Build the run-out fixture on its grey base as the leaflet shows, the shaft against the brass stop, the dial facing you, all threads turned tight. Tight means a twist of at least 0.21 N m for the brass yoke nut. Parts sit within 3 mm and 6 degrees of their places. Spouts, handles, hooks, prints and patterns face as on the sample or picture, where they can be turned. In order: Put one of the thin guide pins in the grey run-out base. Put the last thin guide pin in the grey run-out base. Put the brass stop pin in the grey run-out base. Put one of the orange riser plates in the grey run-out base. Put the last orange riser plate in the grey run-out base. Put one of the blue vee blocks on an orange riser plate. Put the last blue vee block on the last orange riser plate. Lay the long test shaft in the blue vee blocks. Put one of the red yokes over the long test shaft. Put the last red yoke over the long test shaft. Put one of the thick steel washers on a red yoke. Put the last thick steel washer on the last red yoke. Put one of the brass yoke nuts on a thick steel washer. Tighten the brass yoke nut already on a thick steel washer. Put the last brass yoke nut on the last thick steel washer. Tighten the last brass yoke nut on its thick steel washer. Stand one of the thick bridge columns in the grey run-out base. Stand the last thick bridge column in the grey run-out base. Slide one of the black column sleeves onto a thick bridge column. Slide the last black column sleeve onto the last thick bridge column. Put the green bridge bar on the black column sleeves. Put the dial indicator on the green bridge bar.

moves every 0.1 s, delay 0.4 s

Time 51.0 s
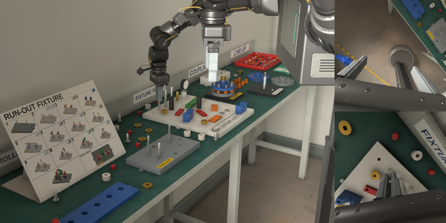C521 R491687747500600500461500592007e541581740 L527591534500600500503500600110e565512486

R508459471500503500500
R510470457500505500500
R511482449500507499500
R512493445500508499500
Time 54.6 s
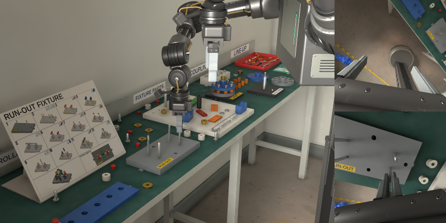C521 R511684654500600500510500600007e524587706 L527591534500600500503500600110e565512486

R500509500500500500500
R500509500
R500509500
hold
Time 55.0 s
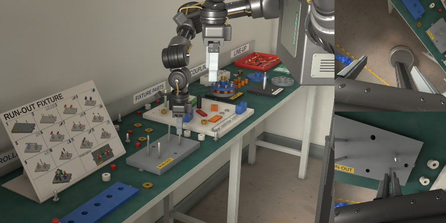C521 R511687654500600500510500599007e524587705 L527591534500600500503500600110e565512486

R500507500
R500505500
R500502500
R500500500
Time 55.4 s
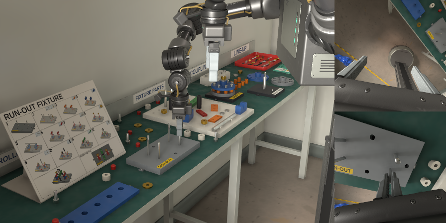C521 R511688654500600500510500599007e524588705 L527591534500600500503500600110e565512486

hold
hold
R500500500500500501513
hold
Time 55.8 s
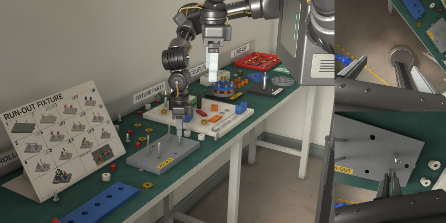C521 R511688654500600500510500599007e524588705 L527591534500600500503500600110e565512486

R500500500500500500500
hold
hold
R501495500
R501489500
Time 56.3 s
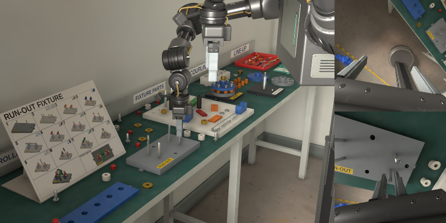C521 R511688654500600500510500599020e524588705 L527591534500600500503500600110e565512486

R500476501
R500464505500500500516
R500458516500499500500
R500460530500498500500
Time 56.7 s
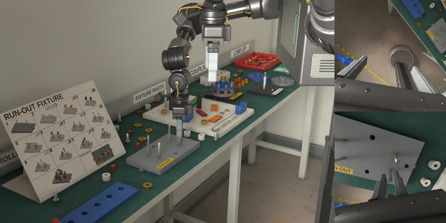C521 R511686654500600500510500600020e524587705 L527591534500600500503500600110e565512486

R500470544500496500500
R501482552500495499500
R501492558500494499500e523488546
R500498559500493500500e526490545
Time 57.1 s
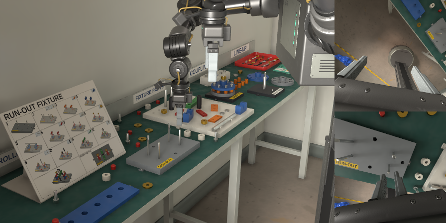C521 R511672658500600500509500600028e525576713 L527591534500600500503500600110e565512486

R500501557500493500500
R501503557501494500500
R500503557501494500500
R500504558500494500500
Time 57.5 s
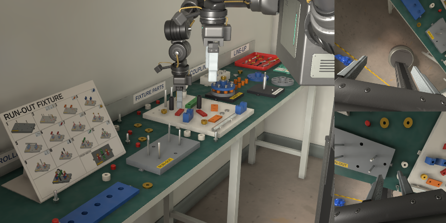C521 R511665679500600500502500600036e534570732 L527591535500600500503500600110e565512486

R500503558500494500500
R500503558500494500500
R500503557500493500500e526497522
R500503557500493500500e522495518
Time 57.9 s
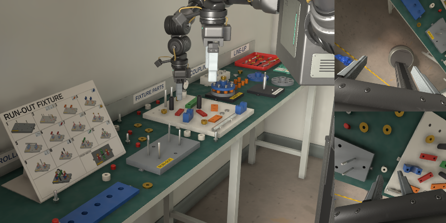C521 R512666703500600500492500600036e546569747 L527591534500600500503500600110e565512486

R500503557501494500500
R500503557501494501500
R501504558500493501500
R500504558500493500500
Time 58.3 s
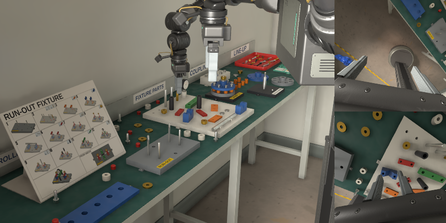C521 R512668727500600500483500599036e557568756 L527591535500600500503500600110e565512486

R500505558501494500500
R500508556501494500500
R500513551500494500500
R500518545500493500500
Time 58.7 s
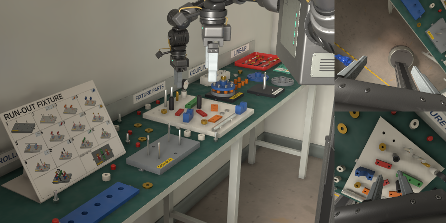C521 R512669750500600500474500597036e564569761 L527591534500600500503500600110e564512486

R500519531501494501500
R500517517501496501500
R500511506501498500500
R500505501
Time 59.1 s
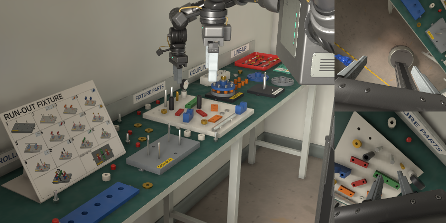C521 R512673772500600499466501594036e562572760 L527591534500600500503500600110e564512486

hold
hold
hold
R500503500500500500493
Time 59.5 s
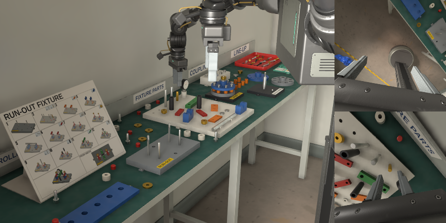C521 R512679779500600500461500592036e560576758 L527591535500600500503500600110e564512486

R500507500
R499514499
R499520499
R500523499
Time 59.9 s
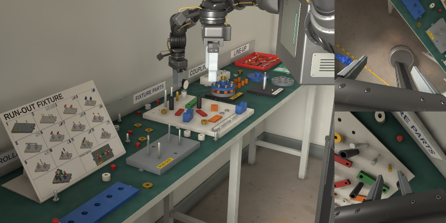C521 R512680779500600500461500592035e560576758 L527591534500600500503500600110e564512486

R500523500
R500518500
R500510500
R500504500
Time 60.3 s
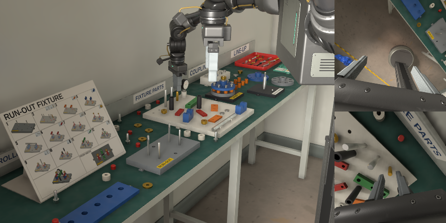C521 R512687778500600500461500592029e558581756 L527591534500600500503500600110e564512486

hold
hold
R500500500500500500471
hold
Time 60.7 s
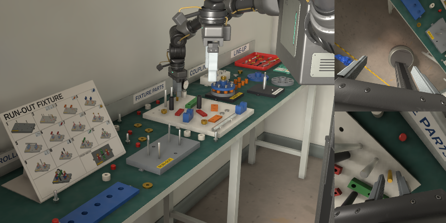C521 R512692778500600500461500592029e557586754 L527591535500600500503500600110e564512486

hold
hold
hold
hold
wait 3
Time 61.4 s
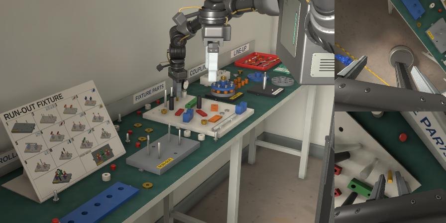C521 R512692778500600500461500592012e557586754 L527591534500600500503500600110e564512486

hold
R501493500
R501485500
R500470500
R500457500
R500447498500501500500
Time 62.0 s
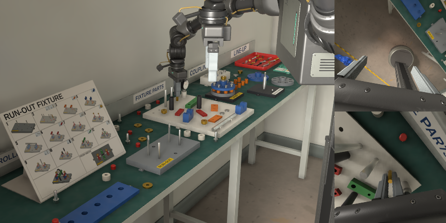C521 R512692778500600500461500592011e557585754 L527591534500600500503500600110e564512486

R501445494499503500500
R501449481499504500500
R501459466500506499500
R501475453500506499500
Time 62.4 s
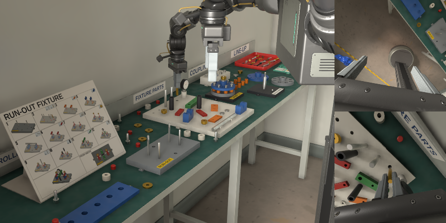C521 R512676778500600501462499592011e562574759 L527591535500600500503500600110e564512486

R500490445500506500500
R501502442499506500500
R500509441499507500500
R501513442499507499500
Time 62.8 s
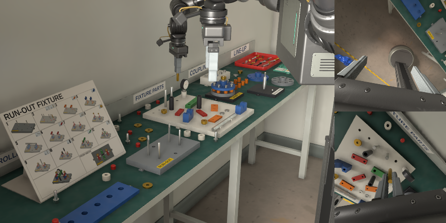C521 R512659766500600501469499595011e567565763 L527591535500600500503500600110e564512486

R501513443500506500500
R501513443500506500500
R500513441499506500500e473508481
R501513441499507500500e470508477
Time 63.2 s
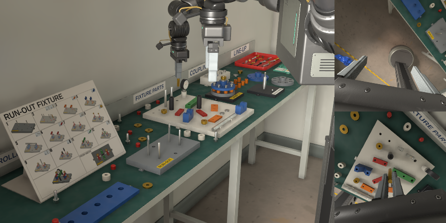C521 R512662743500600500478500597011e564567761 L527591534500600500503500600110e564512486

R501513443500507500500e471510475
R501513443500506500500e470511472
R501514443500506500500
R501513443499506500500
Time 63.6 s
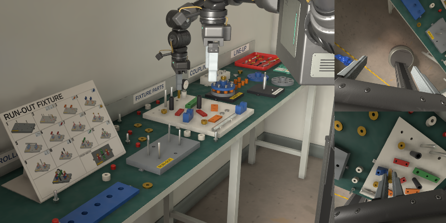C521 R512667719500600500486500599011e553570754 L527591534500600500503500600110e565512486

R501513443499506500500
R501514443500507500500
R501515445500507500500
R501518449500506500500
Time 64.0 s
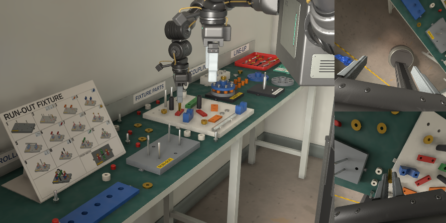C521 R512673696500600500495500600011e541575741 L527591534500600500503500600110e565512486

R500520457500506500500
R501519473500505500500
R500516490499504500500
R500509499
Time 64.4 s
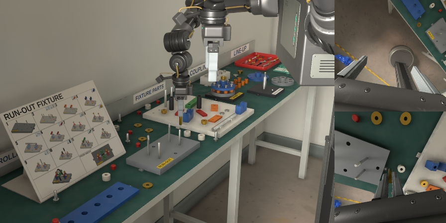C521 R513679674500600500504500600011e531583724 L527591534500600500503500600110e565512486

Re500500499
R500500501500500501500
hold
hold
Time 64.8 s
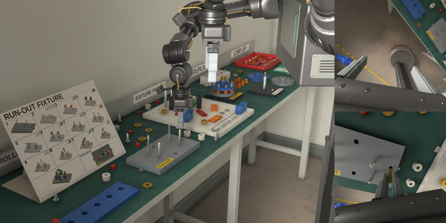C521 R513686666500600500510500600011e529589718 L527591534500600500503500600110e565512486

hold
R500500501
R500502501
R500504500
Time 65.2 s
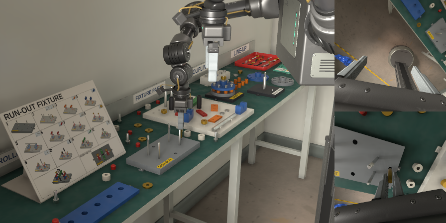C521 R513686667500600500510500600011e529588718 L527591534500600500503500600110e565512486

R501505499
R501505500
R500505500
R500506501
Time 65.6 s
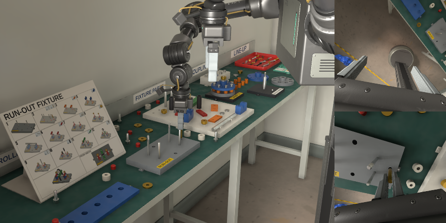C521 R512687667500600500510500599011e529589718 L527591535500600500503500600110e565512486

R500506500
R500507500
R500508500
R500509500
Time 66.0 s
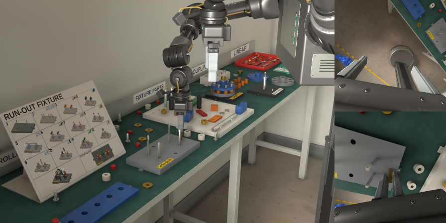C521 R513689667500600500510500600011e529590717 L527591534500600500503500600110e565512486

R500509500
R501509500
R501509500
R500509500
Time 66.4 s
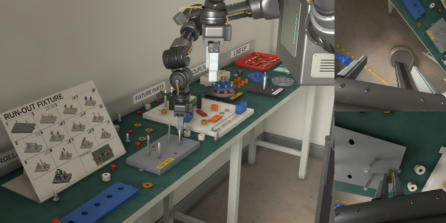C521 R512691667500600500510500600011e529591717 L527591534500600500503500600110e565512486

hold
hold
R500505500
R501503500
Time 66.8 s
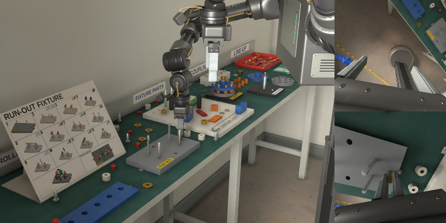C521 R512692667500600500510500600011e529592716 L527591534500600500503500600110e564512486

R501501500
hold
hold
R500500500
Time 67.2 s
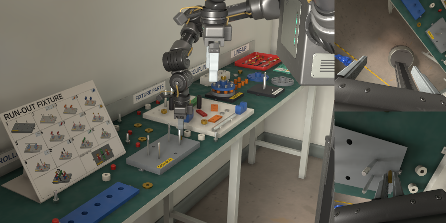C521 R512692667500600500510500600011e529592716 L527591534500600500503500600110e565512486

hold
hold
hold
hold
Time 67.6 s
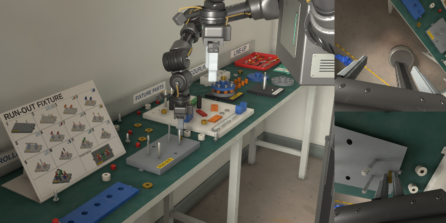C521 R512692667500600500510500600011e529592716 L527591534500600500503500600110e565512486

R500500500500500500513
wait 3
R501497500
R501492500
R501482501
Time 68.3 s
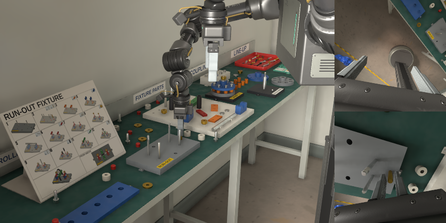C521 R512692667500600500510500600024e529592716 L527591534500600500503500600110e565512486

R501469502
R506462509500508500524
R515462520500523500500e507474526
R524471532500535499500e513473534
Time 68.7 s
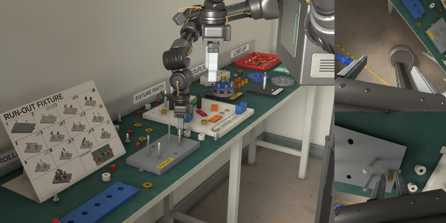C521 R513689667500600500510500600024e529590717 L527591534500600500503500600110e565512486

R530483540500541499500e521482541
R533496544500543499500e528496543
R535505545500543499500e534504545
R534509545500542500500e538507543
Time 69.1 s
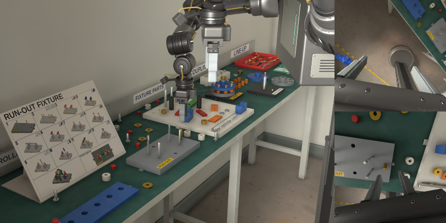C521 R518675674499600500536500593048e532580727 L527591534500600500503500600110e565512486

R534510545500542500500e541505541
R534512544500542500500
R533512543500542500500
R531513541500541500500
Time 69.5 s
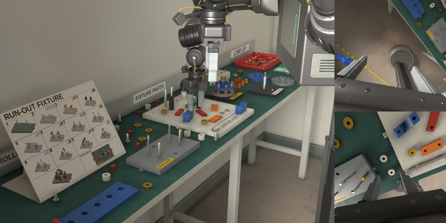C521 R531675692500600500582500557048e545580745 L527591535500600500503500600110e565512486

R528514539500542500500
R522514530500541500500
R515513520500542500500
R507509509500534500500
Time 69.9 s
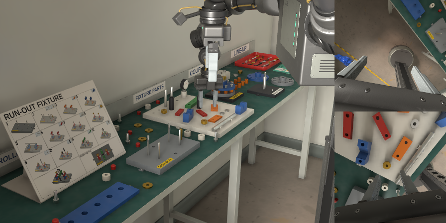C521 R545680709499600500600501501048e564582760 L527591534500600500503500600110e565512486

R502504503500518500500
hold
R500500500
R500500500500500499500
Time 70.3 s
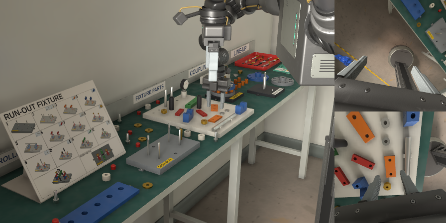C521 R552685718499600500585501448048e575583765 L527591535500600500503500600110e565512486

hold
R500500500500500500500
hold
hold
